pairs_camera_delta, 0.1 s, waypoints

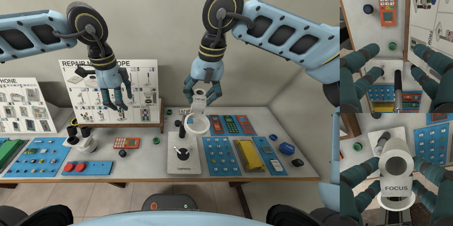R 101 -54 383, 1 64 77, 99 12 -12, 35, tips 19 -26 130, 19 26 131, -19 26 131, -19 -27 131. L -170 -43 405, 0 64 77, 2 -77 64, 42, tips 19 29 131, 19 -29 131, -19 -30 131, -19 30 131. Base. Head 0 50. Camera 1369, 0 -64 -77

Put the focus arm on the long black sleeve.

R: position x=-34 y=+14 z=+6 rotation rx=-0.1 ry=-5.8 rz=-6.2 grip=-15 thumb thumb_x=+0 thumb_y=+25 thumb_z=-10 index index_x=+0 index_y=-38 index_z=-20 middle middle_x=+0 middle_y=-38 middle_z=-19 ring ring_x=+0 ring_y=+39 ring_z=-20 | L: position x=-1 y=+0 z=+0 rotation rx=+0.0 ry=+0.2 rz=-0.1 grip=+1 index index_x=+0 index_y=-1 index_z=+0 middle middle_x=+0 middle_y=+0 middle_z=+0 ring ring_x=+0 ring_y=+1 ring_z=+0 | base forward=+0 left=-1 turn_left=+0.0 | head pan=-0.1 tilt=+0.0
